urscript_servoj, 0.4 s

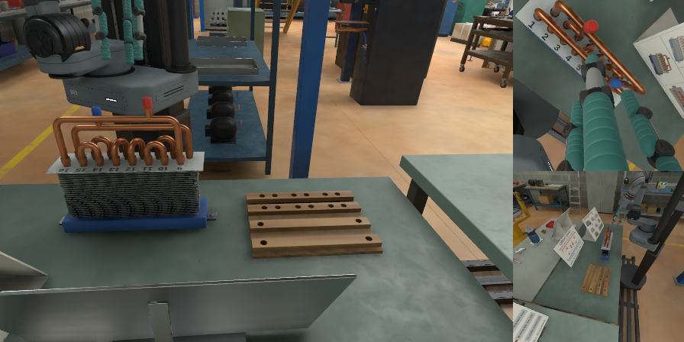R joints -13 -88 -16 116 -46 87 -39, 267 280 355, 31 19 -93, 81 45 36, 51. Torso joints 754. Base. Camera 773 774 483, -80 -34 -49, -41 91 3
servoj([-0.2317, -1.5305, -0.2746, 2.0274, -0.8024, 1.5113, -0.6739])
rq_move(153)
set_torso([0.754])
set_base([0.000, 0.000, 0.0000])

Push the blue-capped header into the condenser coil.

servoj([-0.2453, -1.5327, -0.2732, 1.9777, -0.8325, 1.5878, -0.7050])
set_base([0.000, 0.000, 0.0002])
